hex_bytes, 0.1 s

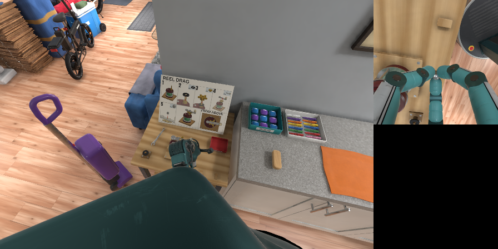R 13 791 352, 0 100 0, -55 0 -83, 6, tips 0 -10 153, 10 6 152, -10 6 152. Base. Head 66 54. Camera 898, 0 81 59, 100 0 0

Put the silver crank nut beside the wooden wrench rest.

80180080F800800800FFF800800800800800800800800800800800800800800
